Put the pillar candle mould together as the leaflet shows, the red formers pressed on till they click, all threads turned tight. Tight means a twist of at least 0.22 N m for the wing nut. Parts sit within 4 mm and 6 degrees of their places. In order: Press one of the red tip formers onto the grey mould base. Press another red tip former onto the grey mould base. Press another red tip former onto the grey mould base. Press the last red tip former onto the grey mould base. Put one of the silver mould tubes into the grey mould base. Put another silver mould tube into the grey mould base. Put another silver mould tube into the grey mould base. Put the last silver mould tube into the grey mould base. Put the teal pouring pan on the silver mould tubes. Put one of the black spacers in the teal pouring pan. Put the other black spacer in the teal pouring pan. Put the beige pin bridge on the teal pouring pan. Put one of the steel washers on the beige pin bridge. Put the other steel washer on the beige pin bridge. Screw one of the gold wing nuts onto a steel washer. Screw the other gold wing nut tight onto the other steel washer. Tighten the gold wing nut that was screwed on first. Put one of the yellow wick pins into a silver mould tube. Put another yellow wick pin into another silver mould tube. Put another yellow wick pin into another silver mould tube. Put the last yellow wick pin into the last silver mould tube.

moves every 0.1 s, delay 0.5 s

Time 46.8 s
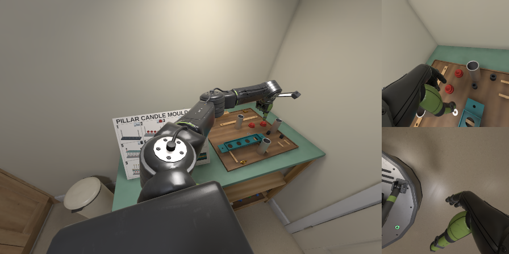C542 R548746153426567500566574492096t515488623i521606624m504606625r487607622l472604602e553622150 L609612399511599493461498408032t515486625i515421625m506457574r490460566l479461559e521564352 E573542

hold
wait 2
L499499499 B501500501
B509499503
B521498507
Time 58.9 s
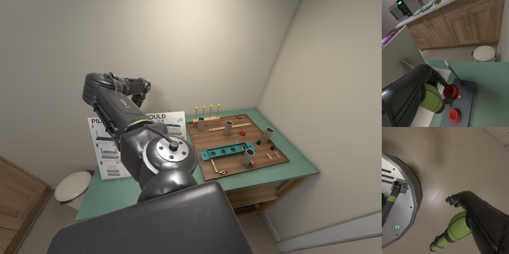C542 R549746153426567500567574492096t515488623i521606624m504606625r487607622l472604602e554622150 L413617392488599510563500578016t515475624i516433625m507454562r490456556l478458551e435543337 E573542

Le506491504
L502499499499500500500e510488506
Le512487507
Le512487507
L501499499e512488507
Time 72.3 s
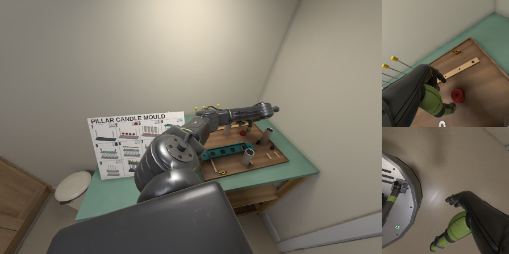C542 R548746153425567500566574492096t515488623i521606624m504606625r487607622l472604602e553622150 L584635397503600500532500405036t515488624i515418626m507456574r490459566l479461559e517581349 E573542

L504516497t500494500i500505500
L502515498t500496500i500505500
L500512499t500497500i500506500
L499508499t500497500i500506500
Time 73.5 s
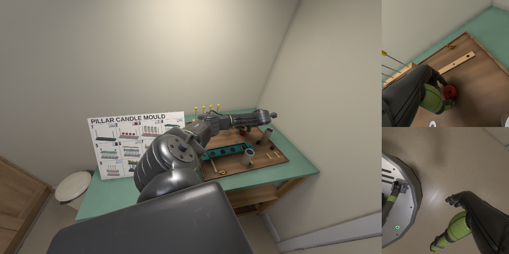C542 R548746153426567500566574492096t515488623i521606624m504606625r487607622l472604602e553622150 L585643396504600501531500405020t515478625i515431626m507456574r490459566l479461559e518585347 E573542

L499496499t501488498i502511497m500500497l500500498
L499491499t501487498i502512497r500499498l500500498
L499484500
L499481500t501485497i502515496m500500498r499499498l500499498
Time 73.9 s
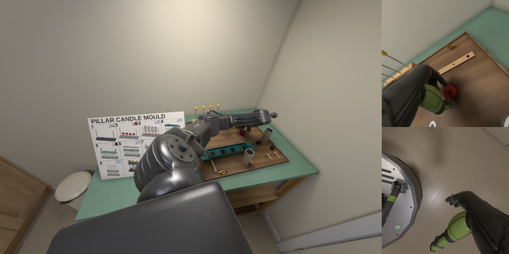C542 R548746153426567500566574492096t515488623i521606624m504606625r487607622l472604602e553622150 L585643397504600501531500405017t515477624i515434625m507456571r490459563l478460558e519585347 E573542

L499486499t501484496i502516495
L499494499t501482496i502518495m500500498
Lt502481495i503519494r500499499l500500499
Lt502480495m500499498r500499498
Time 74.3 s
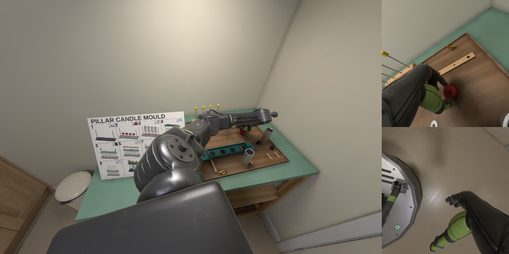C542 R548746153425567500566574492096t515488623i521606624m504606625r487607622l472604602e553622150 L585641396504600501531500405016t515476624i516434625m507456568r490459560l479460555e518584347 E573542

L499496499t502479494i503520493l501499498
L499482499t502478493i503521492
L499465499
L499451499
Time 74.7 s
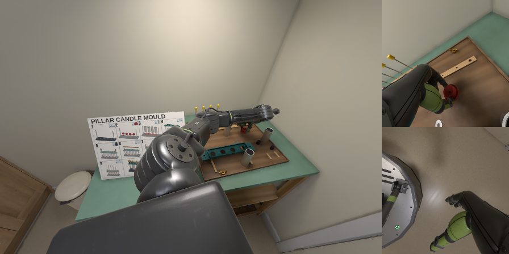C542 R548746153426567500566574492096t515488623i521606624m504606625r487607622l472604602e553622150 L585637396504600501531500405015t515476625i515435625m507456566r490458559l478459553e518583348 E573542

L499445499m500500499r500499499l500500499e500479507
L498440498e502476507
L495438498e500476506
L485440498
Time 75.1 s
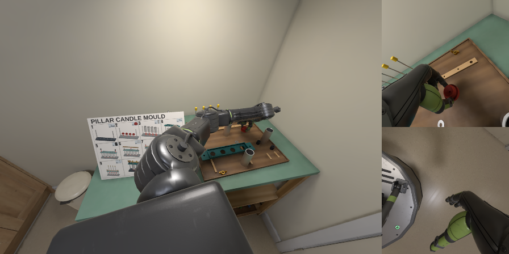C542 R548746153425567500566574492096t515488623i521606624m504606625r487607622l472604602e553622150 L585632396504600501531500405015t515475624i516435625m507455564r490457557l479458551e517582348 E573542

L472446497
L457458496501500499500
L447470495501501497500
L440482495501500496500
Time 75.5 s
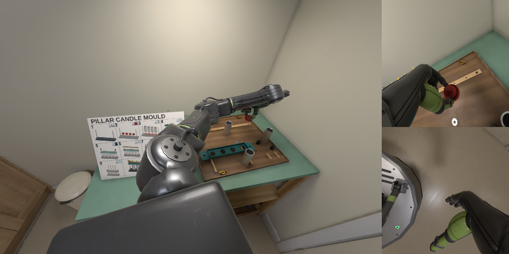C542 R548746153426567500566574492096t515488623i521606624m504606625r487607622l472604602e553622150 L585609396504600501531500405015t515475624i517435625m507455563r490457556l478458551e517574351 E573542

L437491496502500495500e425476506
L437496495502500495500t503478494i502521493
L437498493501499495500
L441498492499491496500
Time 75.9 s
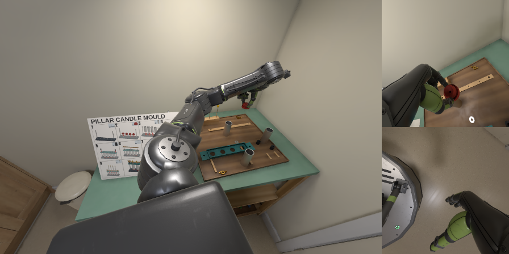C542 R548746153425567500566574492096t515488623i521606624m504606625r487607622l472604602e552622150 L571589395505600502531501405015t515475624i517435625m507455563r490457556l478458551e508566356 E573542

L444499493498483497500
L449499495497477498500
L454499496496474499500
L457499497496474500500
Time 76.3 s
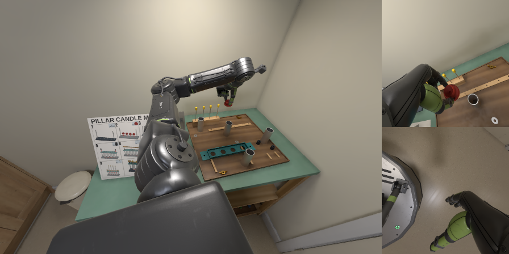C542 R548746153426567500566574492096t515488623i521606624m504606625r487607622l472604602e553622150 L546585394513599505531501405016t515475624i516435625m507455563r490457556l478458551e477556358 E573542

L459499497496474501500
L461499496496474502500e494482491
L463499496497474503500e497475490
L464499497497474504500e499472489
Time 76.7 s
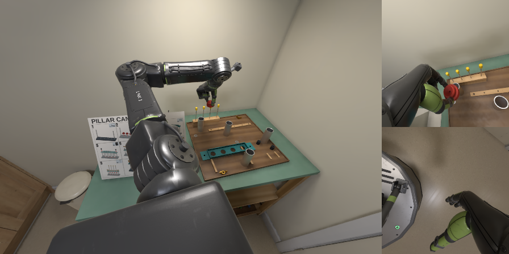C542 R549746153426567500567574492096t515488623i521606624m504606625r487607622l472604602e554622150 L523585392516598507555496417015t516475624i515435625m507455563r490457556l478458551e455539350 E573542

L465499497497474503500e502474490
L466500497498474503500e504473490
L466501497498474503500e507473490
L466503498498474503500e509475491
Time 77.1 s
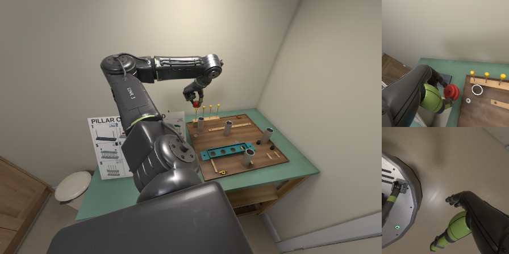C542 R549746153426567500567574492096t515488623i521606624m504606625r487607622l472604602e554622150 L505585390513599507583493444015t516475624i515435625m507455563r490457556l478458551e449533345 E573542

L466504498499474502500e507484495
L466506499499473502500e505491497
L466509500499473502500e507493499
L466512501499474501500e505498502
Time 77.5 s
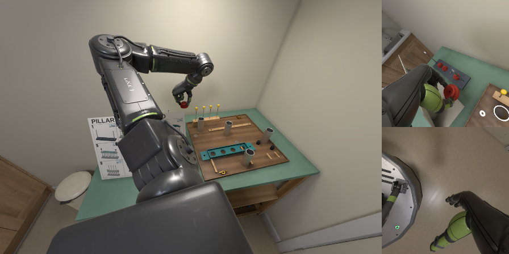C542 R549746153426567500567574492096t515488623i521606624m504606625r487607622l472604602e553622150 L489586390506600507598496480015t516475624i515435625m507455563r490457556l478458551e450522341 E573542

L466513502500474501500
L467517504500474500500
L468521505500474500500
L469526506500474500500t501478494
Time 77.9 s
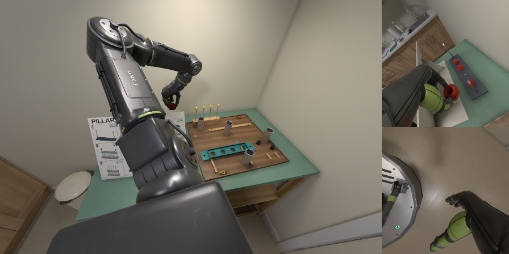C542 R549746153426567500567574492096t515488623i521606624m504606625r487607622l472604602e553622150 L474588390500600507598498520015t516475624i515435625m507455563r490457556l478458551e452514338 E573542

L470529507500474501500
L472529507501476501500
L475528507501480500500
L482525505500487500500
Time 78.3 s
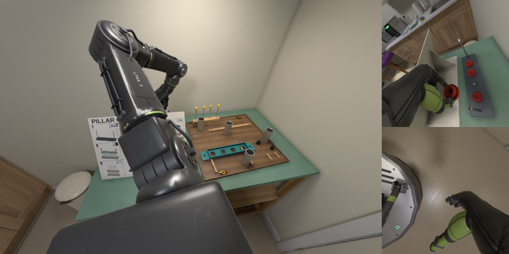C542 R549746153426567500567574492096t515488623i521606624m504606625r487607622l472604602e553622150 L459596391497600506583499556015t516475624i515435625m507455563r490457556l478458551e453516339 E573542

L489521502500494500500
L495511500
hold
hold
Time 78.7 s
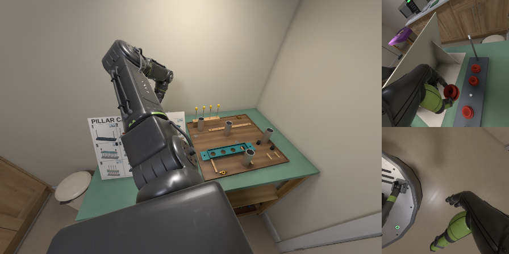C542 R549746153426567500567574492096t515488623i521606624m504606625r487607622l472604602e553622150 L445608394495600505557499582015t515475624i515435625m507455563r490457556l478458551e454526345 E573542

hold
hold
L502499500
hold
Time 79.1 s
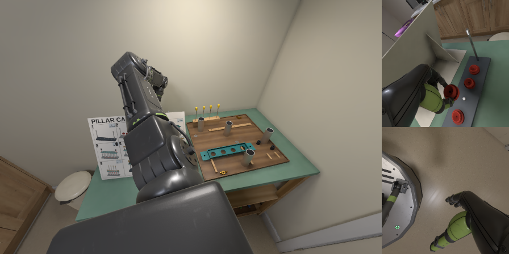C542 R549746153426567500567574492096t515488623i521606624m504606625r487607622l472604602e553622150 L441616395494600505550499587015t515475624i515435625m507455563r490457556l478458551e456533348 E573542

hold
L501499499
hold
hold
L500513499
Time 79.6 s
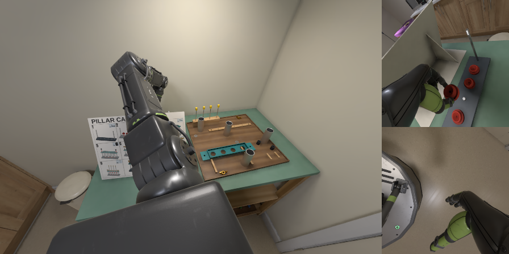C542 R549746153426567500567574492096t515488623i521606624m504606625r487607622l472604602e553622150 L441616396494600505550499587015t515475624i515435625m507455563r490457556l478458551e456533349 E573542

L500527500499499501500
L500533501t500478494
L500531501
L500526500500500500500
L501519499
L501509499
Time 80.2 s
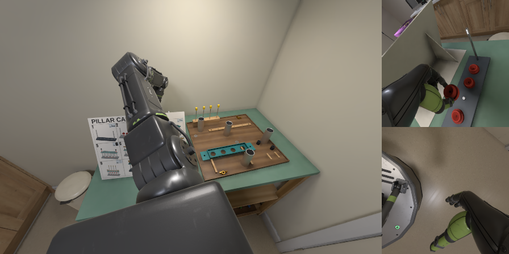C542 R549746153426567500567574492096t515488623i521606624m504606625r487607622l472604602e553622150 L441618396494600505550499587015t515475624i515435625m507455563r490457556l478458551e456534349 E573542

hold
hold
L500500499
L500505499500500501500
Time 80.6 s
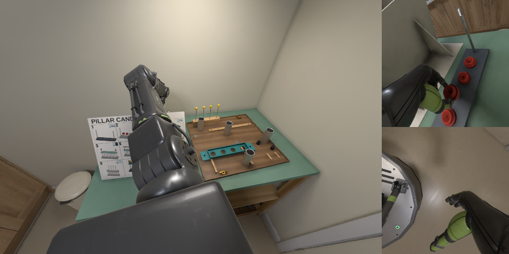C542 R549746153426567500567574492096t515488623i521606624m504606625r487607622l472604602e553622150 L441631396494600503550500587015t514475624i515435625m507455563r490457556l478458551e460544353 E573542

L501509498t503479494
L501509499
L500507499
L500506499
L500506499
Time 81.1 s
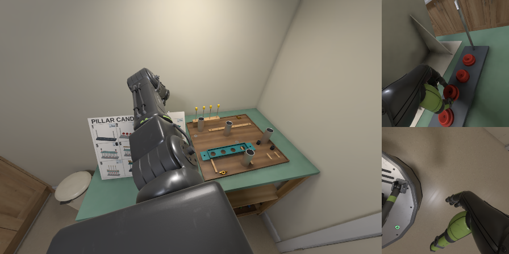C542 R549746153426567500567574492096t515488623i521606624m504606625r487607622l472604602e553622150 L441634396494600504550500587015t514475624i515435625m507455563r490457556l478458551e461546354 E573542

L501506499
L500506499
L500506499
L500507499
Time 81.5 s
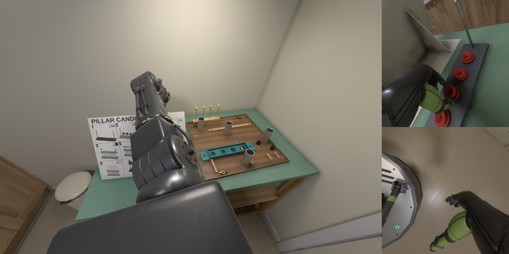C542 R549746153426567500567574492096t515488623i521606624m504606625r487607622l472604602e553622150 L441638396493600504550501587015t514475624i515435625m507455563r490457556l478458551e463549354 E573542

L500509499
L501510500
hold
L500510500
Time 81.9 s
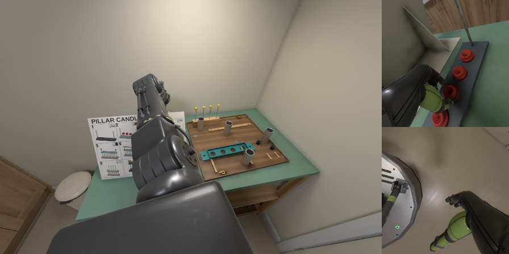C542 R548746154426567500566574492096t515488623i521606624m504606625r487607622l472604602e553622150 L440640397493600504550500587015t514475624i515435625m507455563r490457556l478458551e464550355 E573542

hold
L500511500
hold
hold
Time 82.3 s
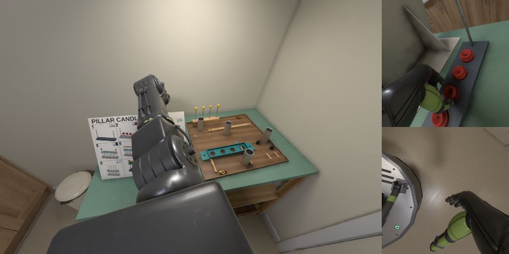C542 R548746154425567500566574492096t515488623i521606624m504606625r487607622l472604602e553622151 L440641397492600504549500587016t514476624i515436625m507455563r490457556l478458551e464551356 E573542

L500499501t502488497i502510497
L502496500t500499500i500500501
Lt500502500i500498500
L501495499t500505500i500497500
L501487499t500510500i500489499m500500502r500501502l500501501
L501477499t501508500i500487499m500501506r500502506l501502505
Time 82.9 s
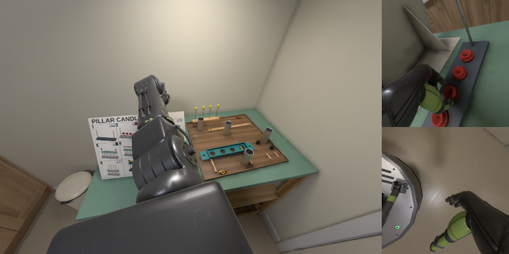C542 R548746154425567500566574492096t515488623i521606624m504606625r487607622l472604602e553622151 L440641397492600504549500587016t514476624i515436625m507455563r490457556l478458551e464552356 E573542

L501468499500503500500t501503500i500491500m499500506r500501504l500501504
L500461500499508499500i500498500m499500506r500503504l501502504
L500453500499516498500m500501505r500502504l500501504
L500450500499523498500m500501504r500501505l501501504
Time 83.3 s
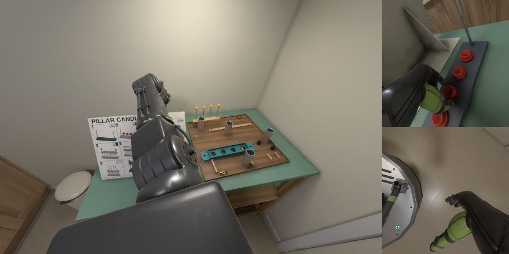C542 R549746153426567500567574492096t515488623i521606624m504606625r487607622l472604602e554622150 L441640396493600503550501587020t514479624i515433626m507455563r490457556l478458551e464550354 E573542

L501450499498526498500
L502451500498527498500m500500501
L504455501498525498500
L506459501498522498500
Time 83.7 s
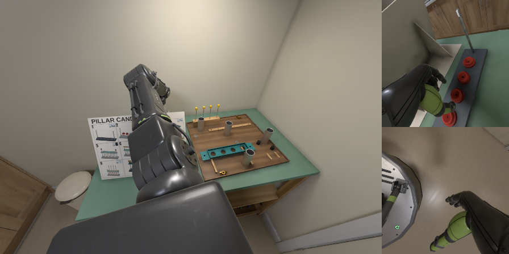C542 R549746153426567500567574492096t515488623i521606624m504606625r487607622l472604602e553622150 L441628396493600503554501584032t515485624i515421625m506455570r490459561l478460555e459541352 E573542

L510468502498517498500
L512477502498512499500
L509488501499506500500
hold
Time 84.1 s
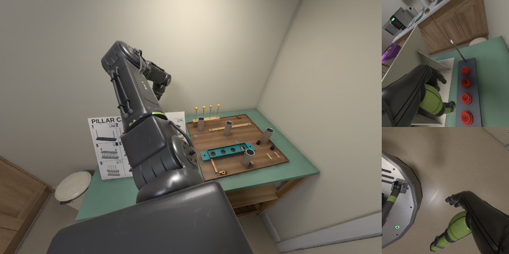C542 R549746153426567500567574492096t515488623i521606624m504606625r487607622l472604602e553622150 L441607397498600502581501559031t515485624i515422625m506457574r490460566l479461559e453524344 E573542

hold
hold
Le495505500
Le489511499
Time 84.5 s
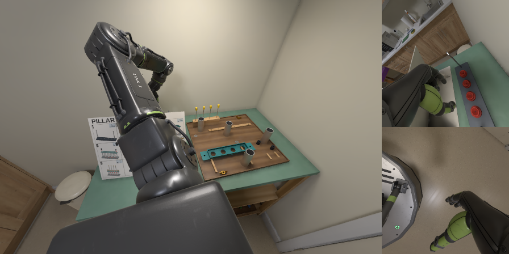C542 R549746153426567500567574492096t515488623i521606624m504606625r487607622l472604602e553622150 L445593398500600499593500536031t515485624i515422625m506457574r490460566l479461559e452516339 E573542

Le485516499
L500498499e485517499
Le486519500
Le487520500
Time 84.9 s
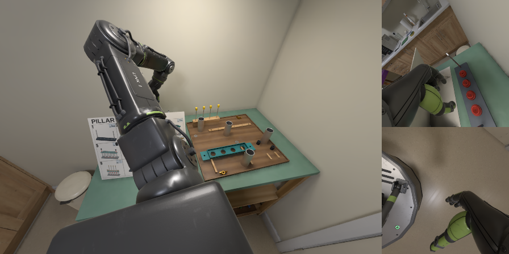C542 R549746153426567500567574492096t515488623i521606624m504606625r487607622l472604602e553622150 L446592398500600499594500535031t515485624i515422625m506457574r490460566l479461559e452515338 E573542

L500499500e488520499
Le490520500
Le491520500
L501498499
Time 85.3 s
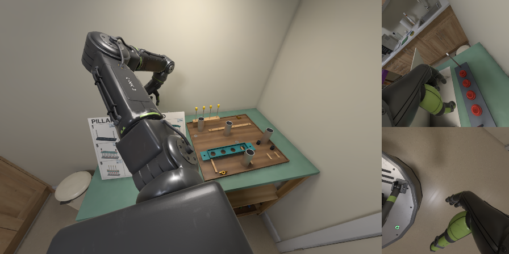C542 R549746153426567500567574492096t515488623i521606624m504606625r487607622l472604602e553622150 L446592398500600499594500535031t515485624i515422625m506457574r490460566l479461559e446521338 E573542

hold
hold
hold
Lt500501500i500497501m500500502
